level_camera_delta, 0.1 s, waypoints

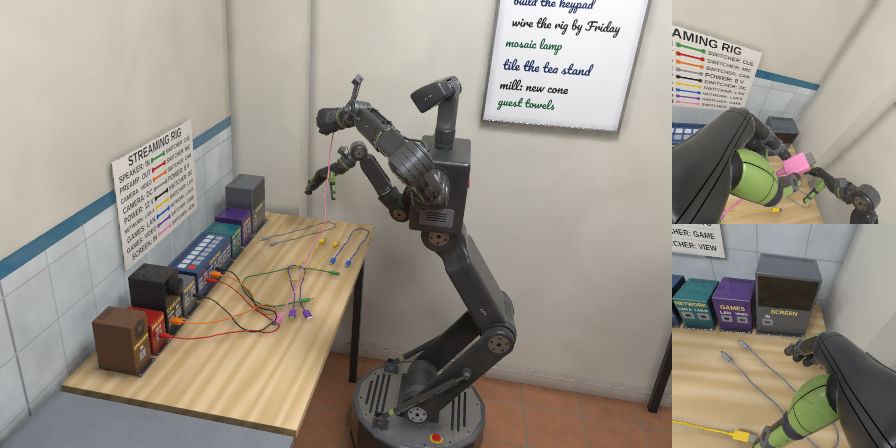R -29 846 2111, -22 88 -42, -87 2 49, 96, tips 15 -12 123, 21 106 124, 4 106 125, -13 107 122, -28 104 102. L 12 482 1805, 19 49 85, 98 0 -22, 8, tips 17 -30 125, 15 -61 125, 7 -45 63, -10 -43 55, -22 -42 51. Base. Camera 1826, 2 42 91, 100 -4 0

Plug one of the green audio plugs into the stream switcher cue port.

R500500501500501500500t500500500r500500500l500500500 L502481500500500500492t501486496i502513495m500500500r500500500l500500500 B500500500
